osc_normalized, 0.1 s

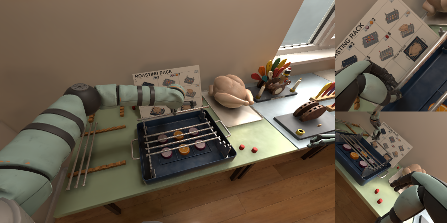R 440 -368 252, -5 19 -98, 77 64 9, 80, tips 12 -7 104, 17 85 105, 3 85 106. L 614 137 160, 1 -4 -100, -91 -42 0, 5, tips 13 -30 105, 18 -47 103, 4 -47 102. Base. Head 16 37. Camera 136 22 628, 70 22 -68, 27 -96 -3

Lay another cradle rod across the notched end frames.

[0.001, -0.003, -0.002, 0.000, 0.000, 0.000, -0.98, 0.000, 0.000, 0.000, 0.000, 0.000, 0.000, 0.000, 0.000, 0.000, 0.007, -0.013, -0.066, -0.006, 0.002, 0.010, 1.00, 0.000, 0.000, 0.000, 0.000, 0.000, 0.000, 0.000, 0.000, 0.000, 0.000, 0.000, 0.000, 0.000, 0.000]
